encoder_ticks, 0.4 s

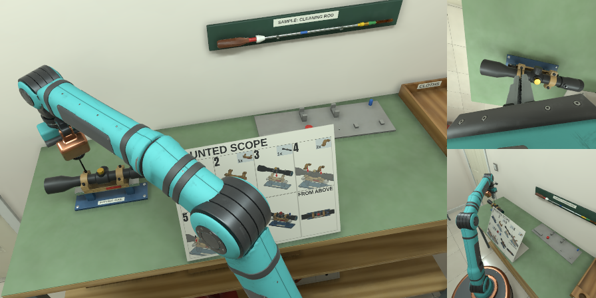R joints -44 20 67 0 93 -161, 627 551 1034, 0 0 -100, 43 -90 0, 4. Base. Camera -147 204 1757, 70 -6 -72, -15 -99 -7
1545,2271,2811,2049,3108,213,4,0,0,2048

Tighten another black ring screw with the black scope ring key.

1545,2268,2821,2047,3096,199,4,0,0,2048
